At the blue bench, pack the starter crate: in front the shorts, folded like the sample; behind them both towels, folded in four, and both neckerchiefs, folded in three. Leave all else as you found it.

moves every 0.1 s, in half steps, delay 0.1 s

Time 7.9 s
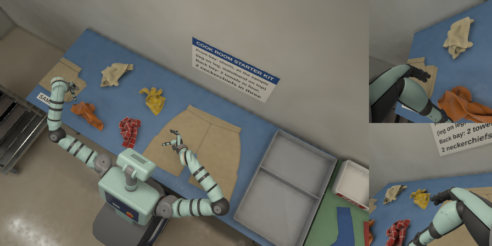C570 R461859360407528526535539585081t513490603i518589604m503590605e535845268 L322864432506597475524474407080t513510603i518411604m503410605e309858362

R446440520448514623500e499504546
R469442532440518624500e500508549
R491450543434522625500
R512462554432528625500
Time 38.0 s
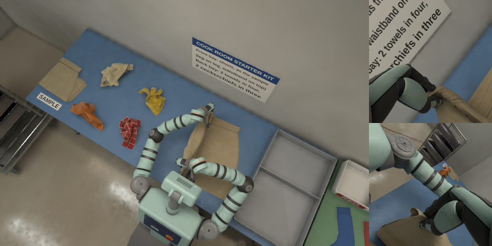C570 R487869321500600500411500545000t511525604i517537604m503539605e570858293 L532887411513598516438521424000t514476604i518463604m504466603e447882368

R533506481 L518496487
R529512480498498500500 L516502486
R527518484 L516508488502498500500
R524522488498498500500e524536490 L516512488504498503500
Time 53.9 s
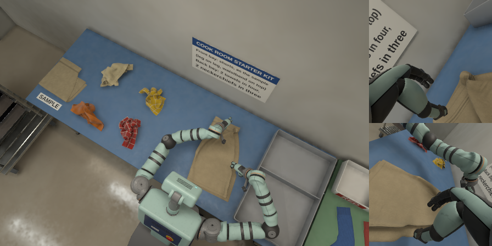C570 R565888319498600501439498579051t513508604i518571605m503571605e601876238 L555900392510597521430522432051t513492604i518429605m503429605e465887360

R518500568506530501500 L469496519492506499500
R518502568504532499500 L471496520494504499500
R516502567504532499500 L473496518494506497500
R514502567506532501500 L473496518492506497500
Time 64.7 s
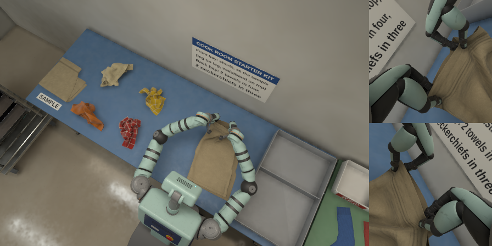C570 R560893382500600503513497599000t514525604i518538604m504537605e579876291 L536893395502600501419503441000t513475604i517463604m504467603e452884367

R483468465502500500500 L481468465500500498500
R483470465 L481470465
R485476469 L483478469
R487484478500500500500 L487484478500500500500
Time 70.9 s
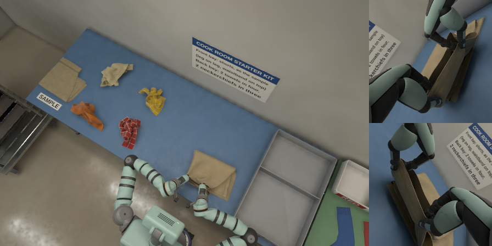C570 R516912295511598519511480597000t514525604i518539604m504538605e574880229 L492912308511598519420520443000t513475604i517463604m504467602e410892330

R491530478 L491530480504500499500
R492524485502500498500 L493524483502500498500
R494518489502500498500 L494518487502500498500
R495508493 L495508493
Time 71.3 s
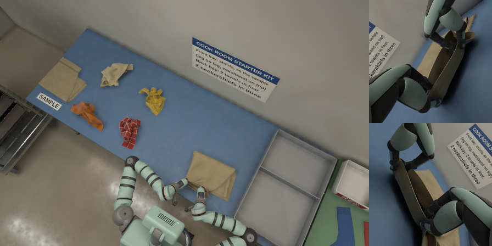C570 R515919292513597522511477597000t514525604i518539604m504537605e574885229 L490919305513597522421523444000t513475604i517463604m504467602e410896329

R497500495
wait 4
Rt503534484 Lt504466484
R498498498t502528488i497485491m501495495 L498498498498500502500t503472488i498514492m500501498
R499500496498500502500t500511497i500505500m500511501 L499498496t501489497i500495500m499486503
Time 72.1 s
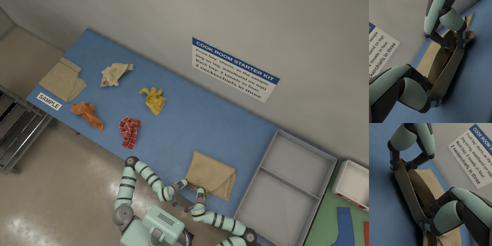C570 R514920292513597522511477597000t514525604i518539604m504537605e574886229 L490920304513597522421524444000t513475604i517463604m504467602e410897329

R497500493495500503500t499494500i500518501m500524502 L497498493498500502500t500506501i500477503m499477503
R495498493495500503500t499489501i500522501m500520501 L495498493495500503500t499510501i500478502m499475503
R495496491496500501500t498485501i499521499m502516499 L495498491495500503500t499514501i500479500m499479500
R495498491496500501500t499492501i499511500m501508499 L493498491496500501500t500507500i500491499m500489500
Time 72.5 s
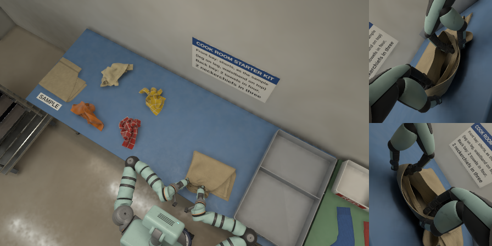C570 R514920290511598519511480597024t513521604i518557606m503557606e574885228 L489920303511598519420520443023t513479605i518444606m503444605e410896329

R493498491495500503500i500503500m501504500 L493498491496500501500m500496500
R494498489495500503500t500501500 L494498489493500503500
R494498489493500505500t500501500i500498500 L494498487493500505500
R492498487491500507500 L492498485491500507500
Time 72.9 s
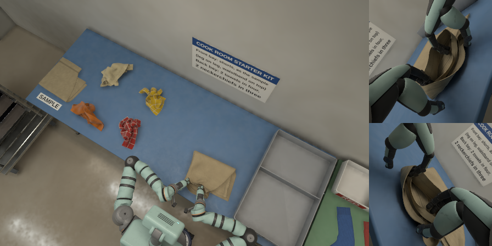C570 R513921288509598515512484598035t512516604i518563605m504563605e575884228 L488920301509598515420516442034t513484604i518438605m503437605e410895330

R491496482489500506500 L491498482489500506500
R489496480489500506500 L491496482489500506500
R489496480489500506500 L489496480489500508500
R489498480489500506500 L489498478489500508500e504498501
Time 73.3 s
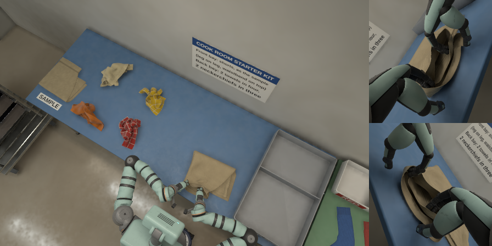C570 R511921285505600508512491599034t513516604i518562605m504563605e575882228 L486921298505600508419509442034t513484604i518438605m503437605e411893330

R487498480489500506500 L489496478489500506500e504500501
R487494480489500506500 L487492480489500506500
R487488480489500506500 L487488480489500506500
R487480480489500506500 L487482480489500506500
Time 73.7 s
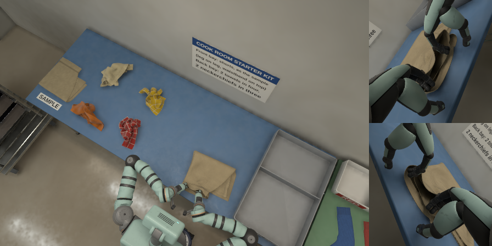C570 R509921281500600500513500599034t513516604i518562605m504563605e575880228 L484920293499600499419499441034t513484604i518438605m503437605e412891330

R489474482489500506500 L489474480489500506500
R494470489 L494470487
R499468494 L499470496
R504466499 L499466504502500500500
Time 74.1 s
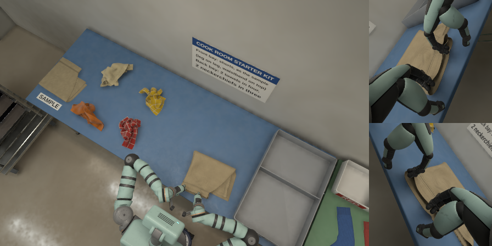C570 R507916277496600493512508599034t513516604i518562605m504563605e574875227 L482916290496600492419492442034t513484604i518437605m503437605e412884330

R510462504502500498500 L500462510504500499500
R515458506505500497500 L504458515505500497500e494488499
R519456511507500497500 L505456517505500497500e496490499
R518462513505500497500 L505462517505500497500
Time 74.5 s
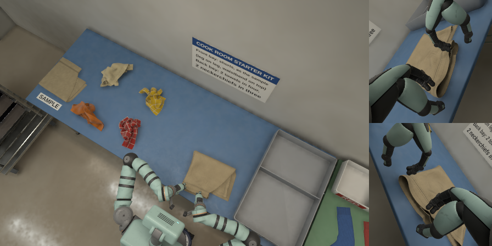C570 R510907278497600495512505599034t513516604i518562605m504563605e575869223 L483907293497600495419495441034t513484604i518437605m503437605e411878330

R515472510 L505472517
R507484505 L502482510
R500492500502500500500
hold
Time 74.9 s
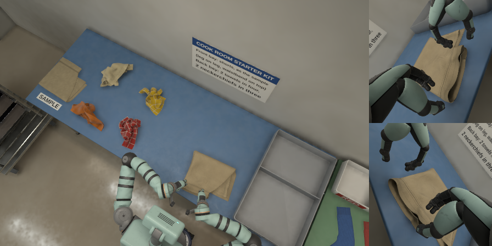C570 R512902280498600496512504599034t513516604i518562605m504563605e575868222 L484902296498600496419496441034t513484604i518437605m503437605e410876330

hold
R512490498500506498500t500497500i500503500m500503500 L503496507t500503500i500497500m500497500
R527482498500512498500t500492500i500509500m500508500 L508494515502498500500t500508500i500492500m500492500
R541472498500520500500t500489500i500512500m500511500 L512492526502496498500t500511500i500489500m500489500
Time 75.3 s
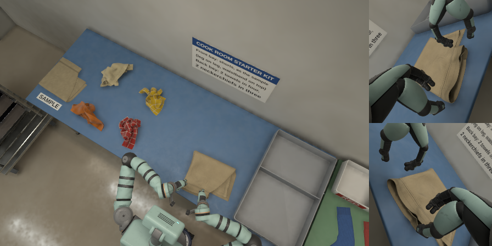C570 R514901280498600497514503599035t512516604i518563605m504563605e575867221 L484902297498600497419496441035t513484604i518437605m503437605e410877330

R553464498500526500500i500509500e507488467 L517492535502494498500
R557462497500528498500e505486468 L518492537502494498500
R557462497500528498500e503486470 L520490538500494500500
R557462497502528498500 L518490537502494500500
